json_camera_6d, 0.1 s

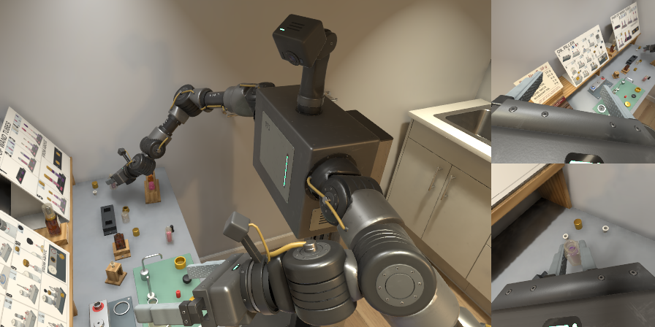R -566 69 1494, -80 31 52, 34 -48 81, 24. L -101 176 492, -89 20 41, 38 -15 91, 110. Base. Camera 978, 3 -84 -55
{"right": {"position": [-0.566, 0.069, 1.494], "rotation": [-0.502, -0.819, -0.279, 0.340, -0.484, 0.806], "gripper": 0.024}, "left": {"position": [-0.101, 0.176, 0.492], "rotation": [-0.246, -0.967, -0.060, 0.384, -0.154, 0.910], "gripper": 0.110}, "base": [0.000, 0.000, 0.000]}

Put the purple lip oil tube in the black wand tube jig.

{"right": {"position": [-0.565, 0.081, 1.468], "rotation": [-0.537, -0.771, -0.343, 0.172, -0.498, 0.850], "gripper": 0.000}, "left": {"position": [-0.100, 0.176, 0.492], "rotation": [-0.246, -0.968, -0.060, 0.384, -0.154, 0.910], "gripper": 0.110}, "base": [0.000, 0.000, 0.000]}
